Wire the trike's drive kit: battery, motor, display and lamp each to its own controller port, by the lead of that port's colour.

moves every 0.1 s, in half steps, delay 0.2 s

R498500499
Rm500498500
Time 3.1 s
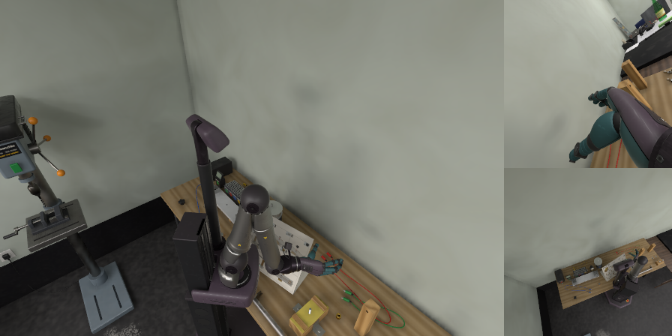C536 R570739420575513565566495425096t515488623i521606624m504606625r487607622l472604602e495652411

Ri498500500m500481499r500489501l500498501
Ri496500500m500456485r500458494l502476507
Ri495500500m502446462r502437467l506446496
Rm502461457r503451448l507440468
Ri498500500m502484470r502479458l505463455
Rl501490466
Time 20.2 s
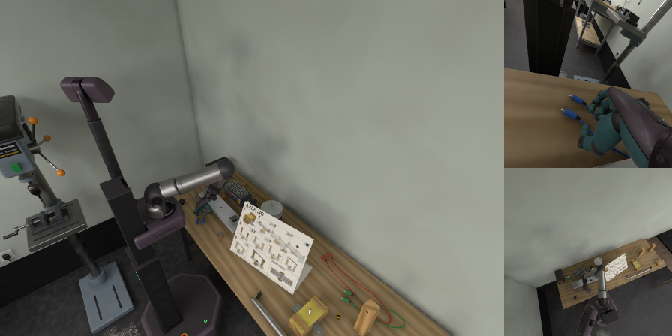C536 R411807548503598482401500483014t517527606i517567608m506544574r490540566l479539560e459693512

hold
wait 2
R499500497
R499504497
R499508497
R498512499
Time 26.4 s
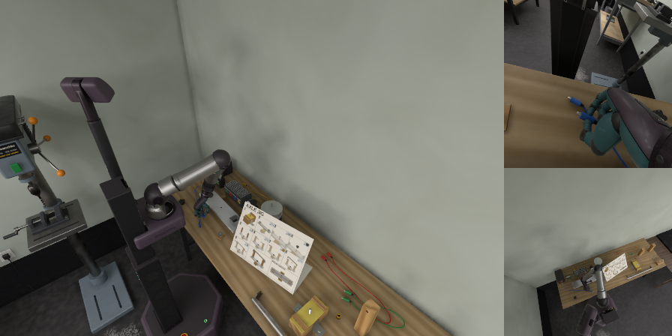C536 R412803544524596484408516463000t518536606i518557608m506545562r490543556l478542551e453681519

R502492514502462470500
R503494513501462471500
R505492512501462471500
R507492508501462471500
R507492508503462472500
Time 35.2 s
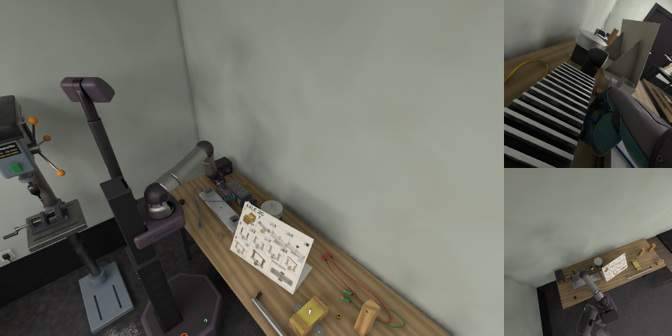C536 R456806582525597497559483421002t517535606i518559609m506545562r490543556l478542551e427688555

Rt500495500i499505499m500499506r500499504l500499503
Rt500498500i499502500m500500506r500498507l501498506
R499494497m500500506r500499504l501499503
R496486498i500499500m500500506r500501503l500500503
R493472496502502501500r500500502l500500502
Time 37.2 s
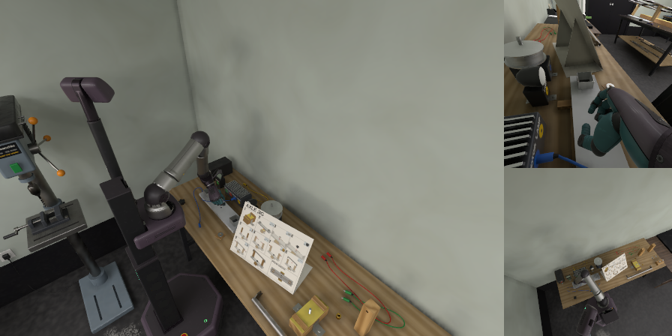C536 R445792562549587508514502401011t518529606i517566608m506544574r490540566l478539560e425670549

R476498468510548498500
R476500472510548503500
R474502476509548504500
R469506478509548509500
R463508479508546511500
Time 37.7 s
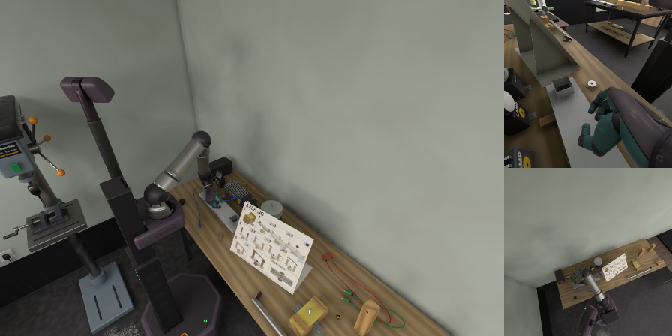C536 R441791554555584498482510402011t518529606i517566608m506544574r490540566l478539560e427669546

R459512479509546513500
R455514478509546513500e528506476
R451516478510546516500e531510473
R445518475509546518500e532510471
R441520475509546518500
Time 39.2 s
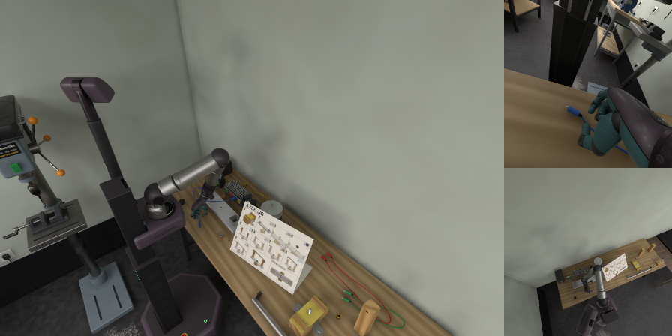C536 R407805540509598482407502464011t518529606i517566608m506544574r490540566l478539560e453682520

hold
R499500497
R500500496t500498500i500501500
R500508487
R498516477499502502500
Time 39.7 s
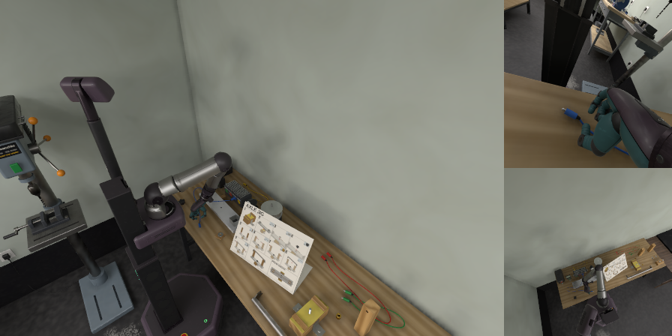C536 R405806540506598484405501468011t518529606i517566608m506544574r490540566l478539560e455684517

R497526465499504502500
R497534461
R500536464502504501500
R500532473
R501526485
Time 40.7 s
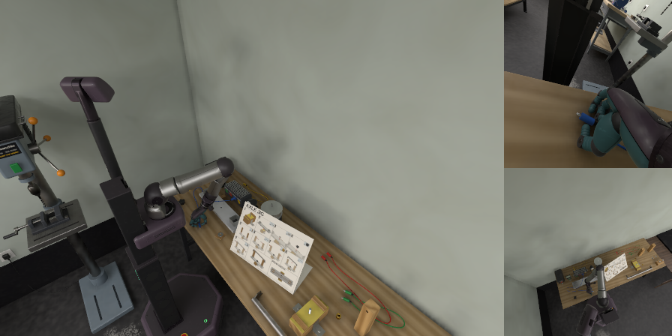C536 R405814532505599484404500470013t518527606i517567608m506544574r490540566l478539560e458690514

Rt499500501
hold
Rt500505501i500496501
R498498499
Ri500495500
Ri501495500
Ri501495500
Rt500498500i501495500
Rt499496500i500495500
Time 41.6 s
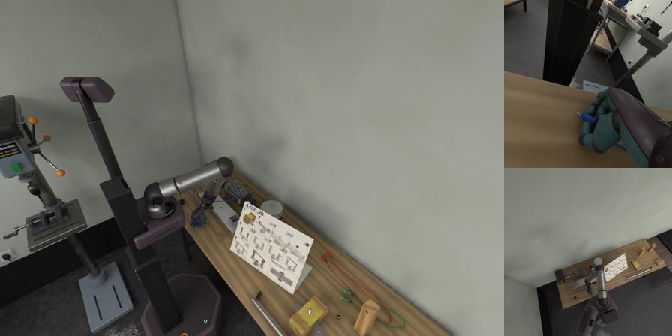C536 R405814532505599484404500470006t518532607i518562608m506544574r490540566l478539560e458690514

Rt500503498i500496498
Rt501514494i502489493m500500497r500501498l501501498
Rt503522488i504484487r500500497
R499498497t503522488i505482486m500500497r500500497l501501497
Rt503522488i505480486m500500497r500500497
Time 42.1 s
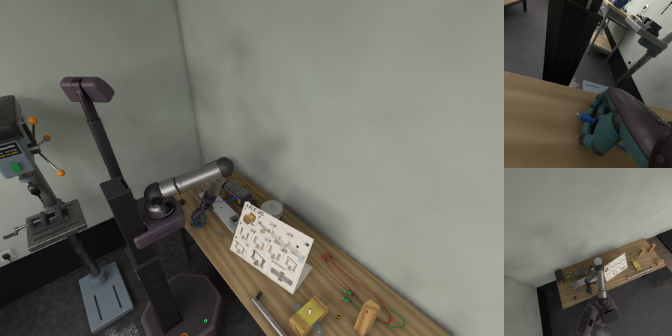C536 R405814532505599484404500470003t518532606i519556607m506544573r490540565l478539559e458690514

Rm500500497r500500497l500500498
Rm500500497r500500497l500500498
Rm500500497r500500497l500500498
hold
Rm500500497r500501497l500501498
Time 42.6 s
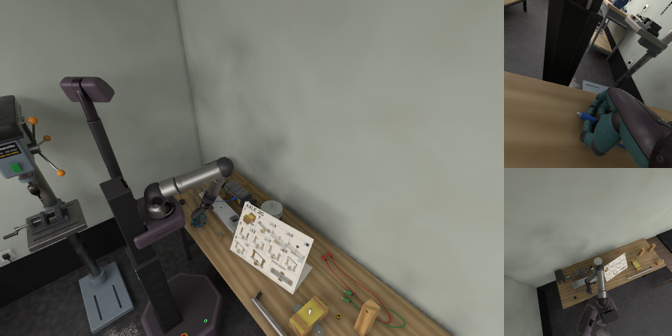C536 R405814532505599484404500470000t518535605i519556607m506544569r490540561l479540556e458690514

hold
hold
R498500499m500501498r500501499l500501498
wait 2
R500492500r500502499
R500482500
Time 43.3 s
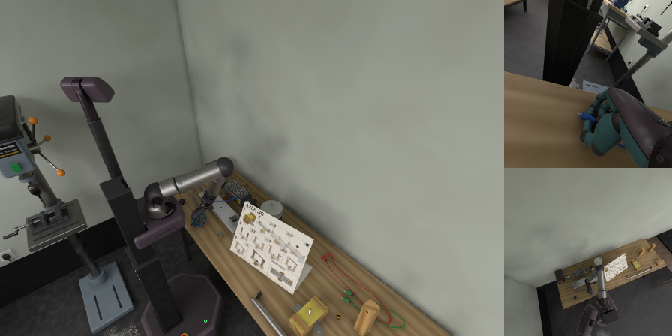C536 R405814532505599484404500470001t518535605i519557607m506545563r490541557l478542552e458690514

R501464498498498499500
R502450496496496498500
R510446494494490499500
R517450493490482497500
R525460490485472495500
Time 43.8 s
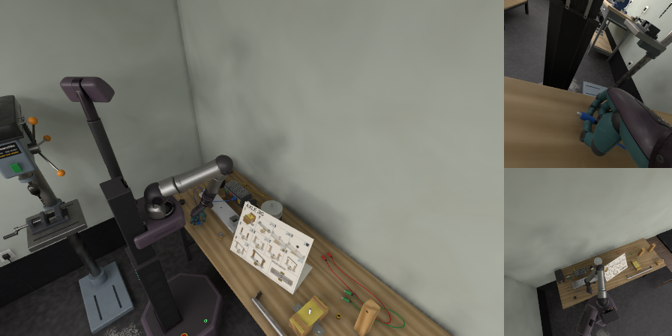C536 R405810532505598483405500470001t518535605i519557607m506545563r490543556l478542551e457686514

R530468488479466492500
R534474486478460491500
R536478487477460488500
R537478485478458487500
R537478485478458487500
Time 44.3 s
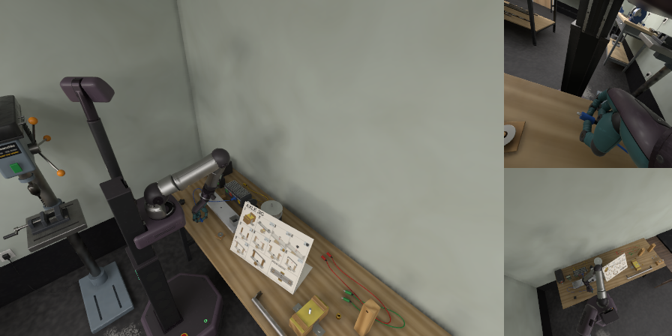C536 R412801530514595474413499450001t518535605i519557607m506545563r490543556l478542551e453680519

R537478485480458486500
R537478485481458484500
R535478484482458482500
R536478482482458482500
R537478485482458482500
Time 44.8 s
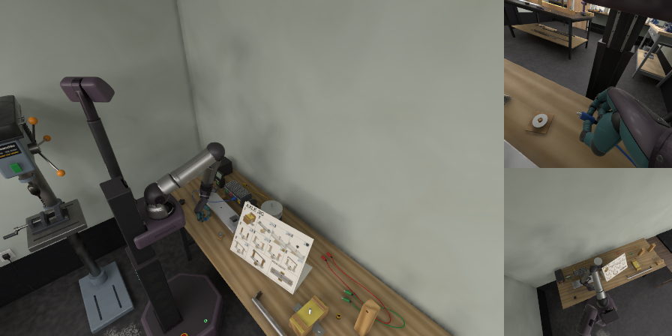C536 R419797527530590467429498429001t518535605i519556607m506545563r490543556l478542551e446677530

R539476484484458483500
R540474487483458485500
R543474486482458487500
R546474489481458488500
R547472490480458490500
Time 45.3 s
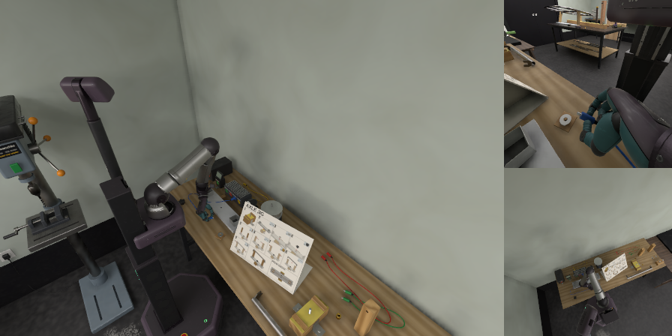C536 R429792524551580469455494411001t518535605i519556607m506545563r490543556l478542551e438675539

R551472492480458495500
R558472491479458496500
R567476491479460501500
R576480491479460503500
R587486492479460507500
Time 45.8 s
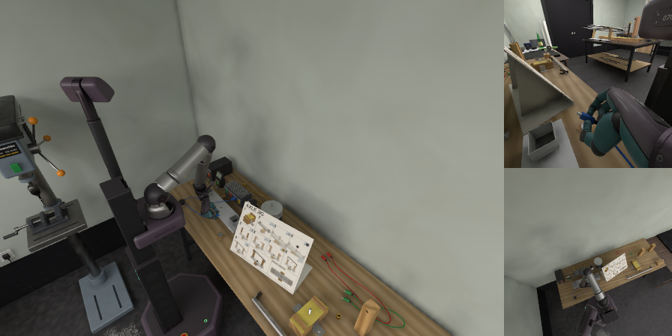C536 R440786523563574476483483403001t518535605i519556607m506545563r490543556l478542551e433673544

R595490489479460512500
R605496487481462515500
R614502486479464519500
R624508484480466521500
R631514483479466523500
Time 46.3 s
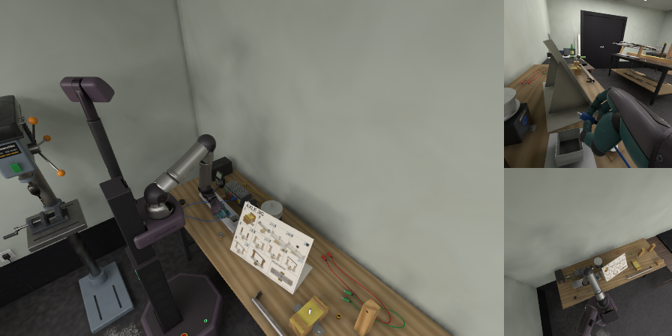C536 R458784522563575483512469406001t518535605i519556607m506545563r490543556l478542551e434671542

R631526485482470527500
R626538489482474531500
R614558496487480536500
R599572503489486539500
R580578502496490540500
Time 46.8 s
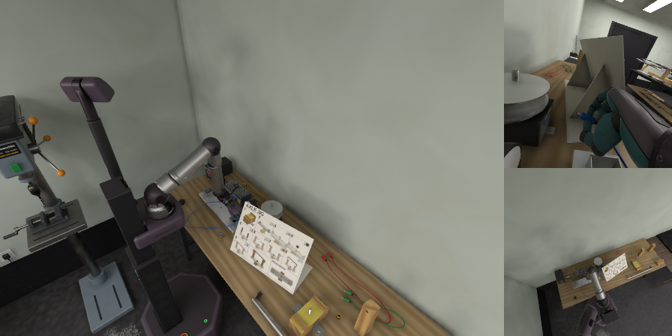C536 R484789520552584484537461416001t518535605i519556607m506545563r490543556l478542551e441672534

R562574497501492538500
R540558491504494531500
R523538489506496523500
R511520492
hold
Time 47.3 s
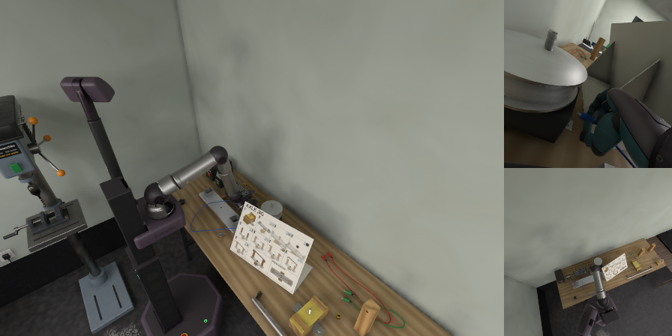C536 R497803520531594484551469420001t518535605i519556607m506545563r490543556l478542551e449680526

hold
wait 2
R504500502502498501500
R509500504501496503500
R513502506
R513504504
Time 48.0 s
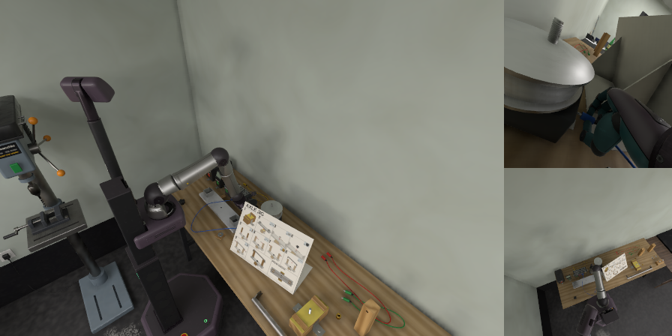C536 R498806519526596486553474419001t518535605i519556607m506545563r490543556l478542551e451681524

R511506501
hold
R502498501
R497490505
R496488509
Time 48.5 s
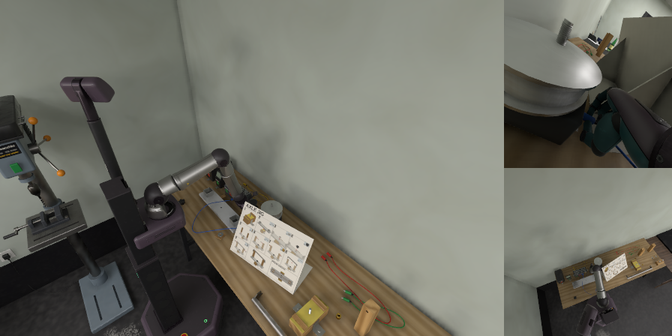C536 R500807520525596487555475420001t517535605i519557607m506545563r490543556l478542551e452682523

R495488511
hold
R497496505
R502500501
R504504500
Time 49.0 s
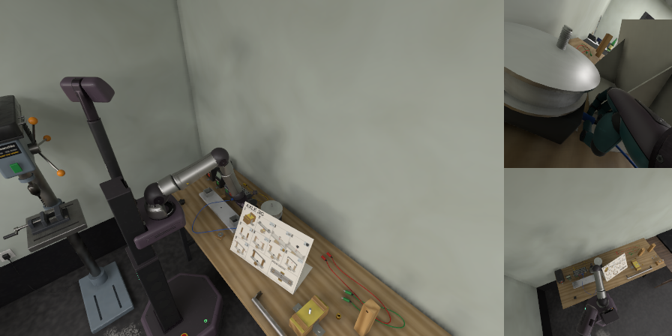C536 R500805521525596487555475420001t518535605i519557608m506545563r490543556l478542551e451681524

R507506504
R508504506
R507502508
hold
hold
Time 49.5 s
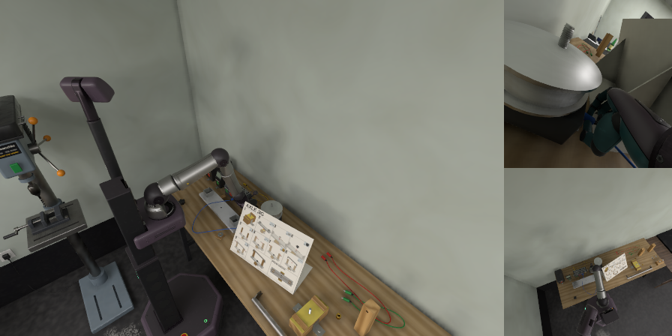C536 R501806521525596487554475420001t518535605i519557608m506545563r490543556l478542551e451682524

hold
R504498511
R504500518
R504500522t503520488i505478484
R506504523
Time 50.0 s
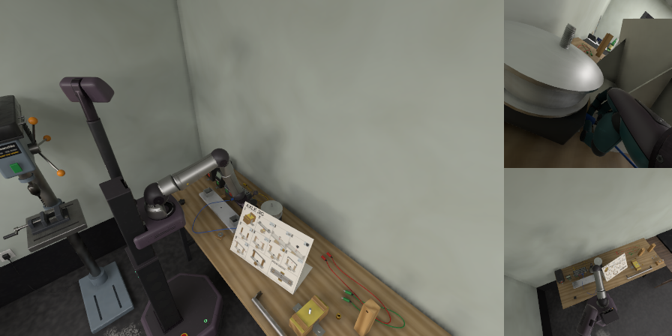C536 R501806521525596487554475420001t517535605i518557608m506545563r490543556l478542551e452682524

R511506523
R514506521t503520488i505479485
R518502518
R521496517
R517492520
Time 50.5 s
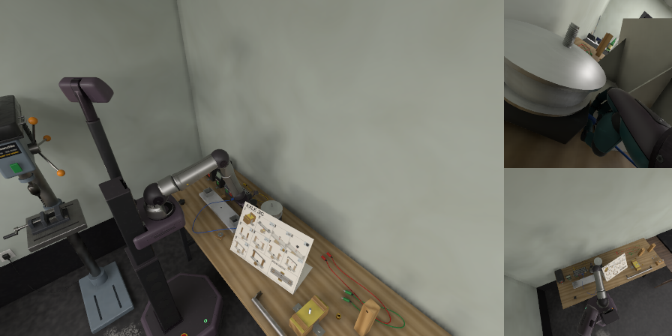C536 R501807522525596486554475420000t516537604i518558608m506545563r490543556l478542551e452684524

R513490524
R509494527
R503502521
R500502513
R498500504
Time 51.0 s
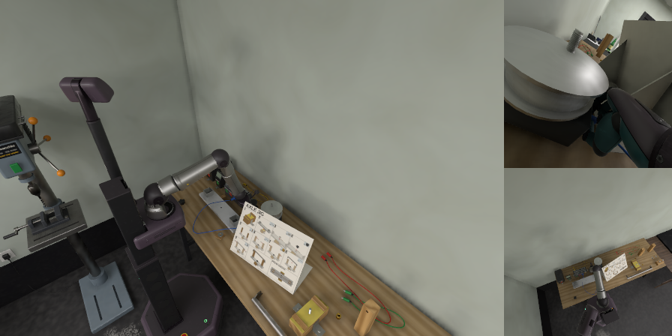C536 R503806523525596486554475420000t514538603i518559609m506545563r490543556l478542551e452683524

R496498496
R492498489
hold
hold
hold
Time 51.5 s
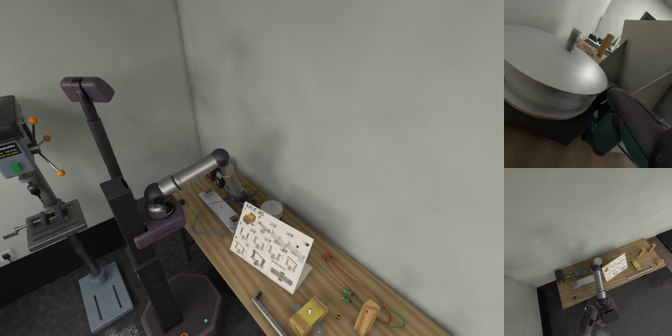C536 R502806522525596487555475420000t516537604i518559609m506545563r490543556l478542551e452683524

R494498495
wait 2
R496500496t502510495i503487493
R495500497t499500500i500499500
R496500498t499498500i497502499
Rt499496501i494504499
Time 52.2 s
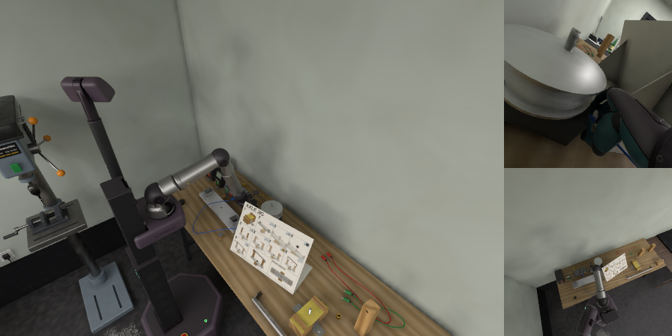C536 R502806522525596487555475420000t517537604i519558609m506545563r490543556l478542551e452682524

Rt500493502i498506499m500499503r500499502l500499501
Rt501492503i499505499m500499507r500496504l501497503
Rt501497501i500503499m500498507r500499505l500499504
Ri500500499m500500506r500499503l500499503
R498494499m500500505r499501504l500501504
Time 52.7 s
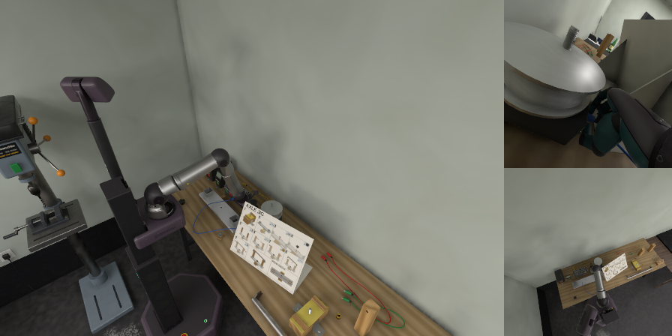C536 R501806522525596487555475420011t517529606i517565609m507544566r490542558l478540552e452682524

R497488501i500499500l501499504
R491474504500498500500r500501503l501499504
R482456509500496500500r500500502
R470440519499490497500
R456432530500482496500r500499501
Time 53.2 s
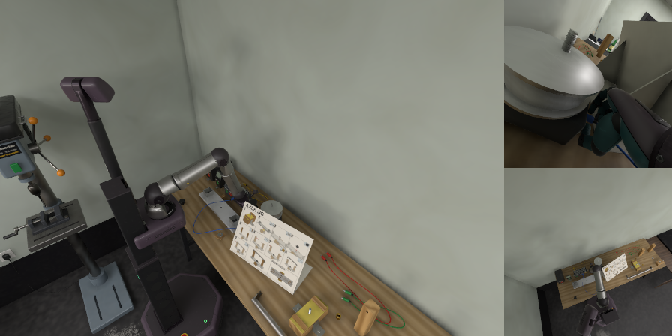C536 R501805522525596487555475420010t517529606i517565608m507543574r490542564l479539558e451681524

R443430543501472494500
R432432551502462492500r500499501
R429434561501456489500
R431440566503454490500
R441444573502454492500
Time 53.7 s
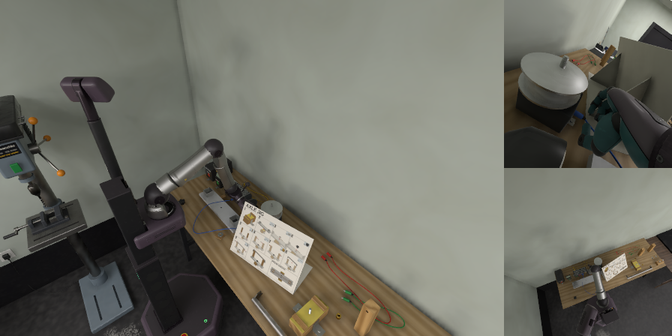C536 R493792529530595491565473429010t517529606i517565608m507543574r490541566l479539560e444668526

R449450580503452495500
R462456586502452496500
R470462592504452497500
R481468600503452499500
R492474606502452501500e485486499
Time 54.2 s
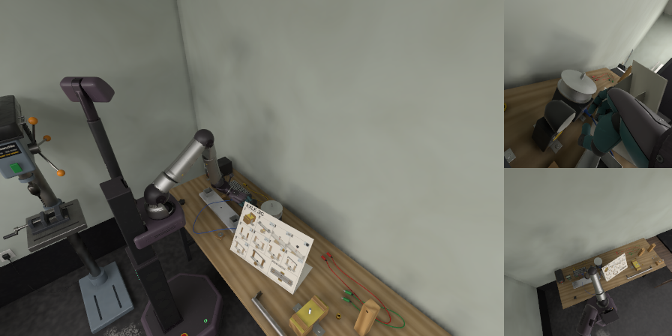C536 R481781545536593503583470453010t517529606i517565608m507543574r490540566l479539560e433657530

R503480611501452503500
R513486618501450503500
R518490621503450504500
R520496622502450505500
R518504621499452506500
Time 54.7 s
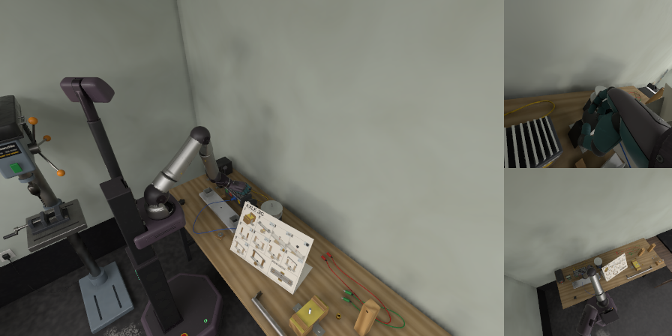C536 R480776567532594515594471484010t517529606i517565608m507543574r490540566l479539560e430654531

R515512617498452508500
R512524615497452510500
R508532609497454510500
R504544607496454512500
R500556603496454513500
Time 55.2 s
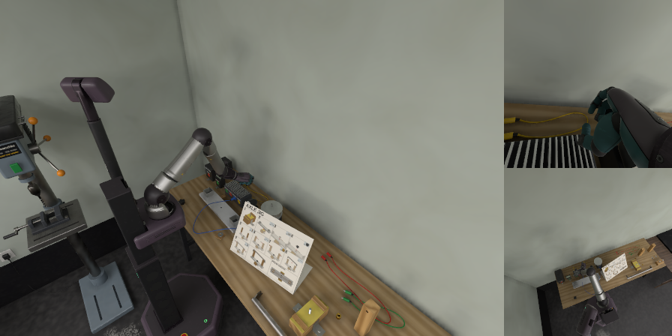C536 R483778593520595524596476517010t517529606i517565608m507543574r490540566l479539560e432659533

R496566601492454516500
R491574598491456518500
R488582590489456517500
R489588575487456516500
R489582553488460514500
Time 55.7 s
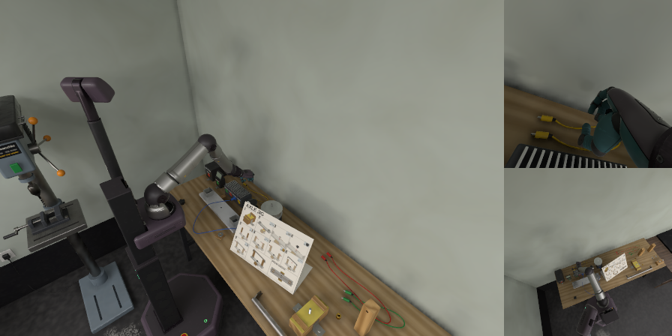C536 R482789615503597522587486547010t517529606i517565608m507543574r490540566l479539560e435672541

R492568530490468511500
R494548513494478508500
hold
hold
hold
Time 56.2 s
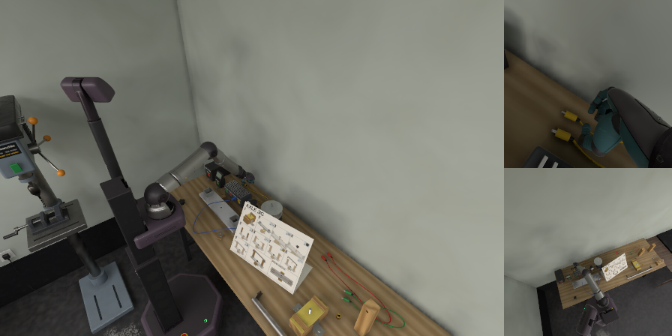C536 R480805625489598513573499569010t517529606i518565608m507543574r490540566l479539560e433688550

hold
R506512501500498500500t500498500i500502500
R512526504500496500500
R511538505t500498500
R503540508500496500500
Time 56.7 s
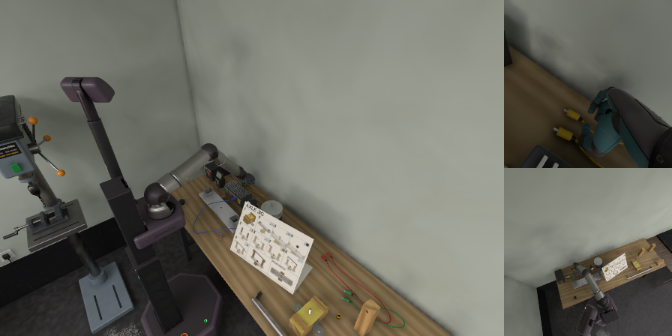C536 R480807626488598513571500571012t517528606i518566608m507543574r490540566l479539560e434690550

R490528515
R480516521
R476508521
R478504518
R486506511
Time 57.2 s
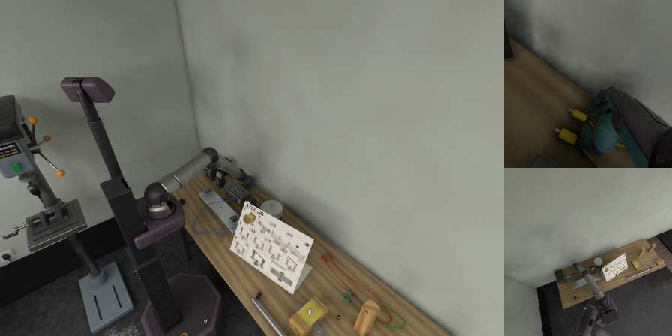C536 R479813628487598512569500572013t517527606i517567608m507543574r490540566l479539560e433697553

R491508504
hold
R496504498
hold
hold
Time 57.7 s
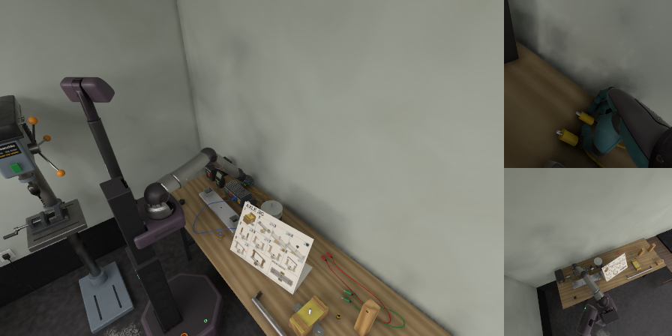C536 R477814631487598512569500572013t517527606i517567608m506543574r490540566l479539560e430699555

R496500498t500505500i500495500
R496496498
Ri501495500
Rt501503500i501495500
Rt501502500i501495500
Rt500498500i500495500
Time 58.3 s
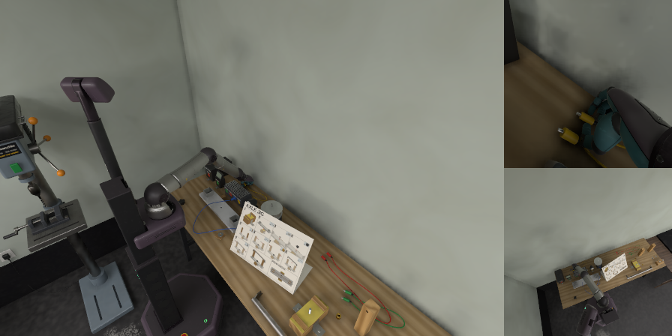C536 R477814631487598512569500572008t517530606i518562608m507543574r490540566l479539560e430698555

Rt500497500i500495500
Rt501508496i501492495m500500499r500500499l500500499
Rt502519491i503486490m500500497r500500497l501500497
Rt503525486i504481485m500500497
Rt503523487m500500497r500500497l501501497
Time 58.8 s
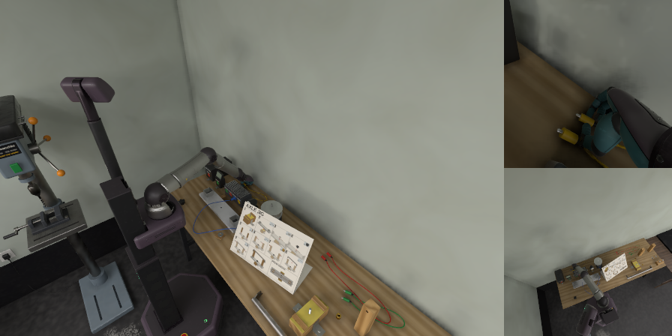C536 R476814631487598512569500572004t517530606i519555608m507543574r490540566l479539559e430698555

Ri504480486m500500497r500500497l501500497
Rt503522487i504479485m500500497l500500498
Rt503522486m500500497r500500497l500500498
hold
Rt503523486i505478484m500500497r500501497l500501498
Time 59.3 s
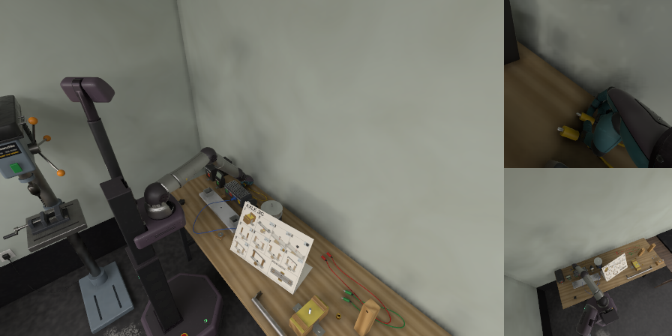C536 R476814631487598512569500572000t517535606i519556608m507543568r490540561l479539555e430698555

hold
R502492496
R502482496t504523485m500501498r500501499l500501499
R500458496
R499430497
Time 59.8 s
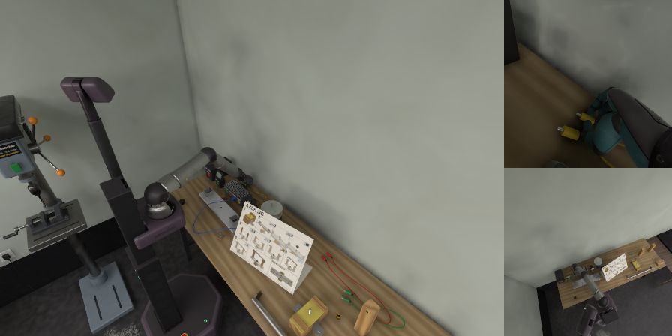C536 R476814631487598512569500572000t517535606i518556608m507543565r490541558l479540552e430698555

R498400499m500501499r500501499l500501499
R496378498501500498500
R492364498504500500500
R489358499507500499500e468396479
R487356498512500499500e474398467
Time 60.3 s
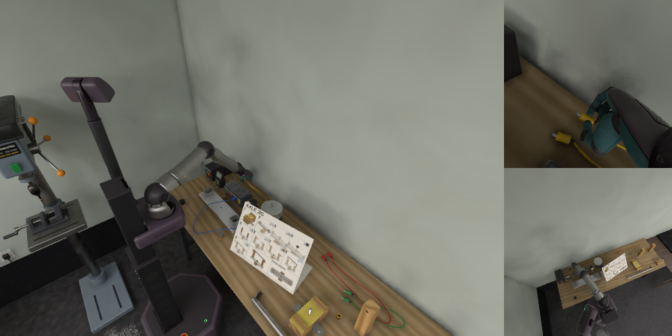C536 R476800631488598512569500572001t517535606i518556608m507545563r490542556l478542551e427686554

R485356499516500499500
R480356499521500499500
R476356499524500501500
R473356500527500500500
R471356499528498498500
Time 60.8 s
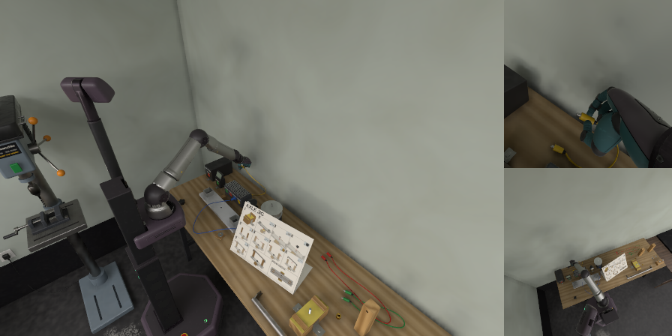C536 R474771632489597521570493571001t517535606i518556608m507545562r490542556l478542551e424665546

R471356499530498499500
R471356499530498499500
R473356500530498499500
R474356498530496497500
R477356497530496497500
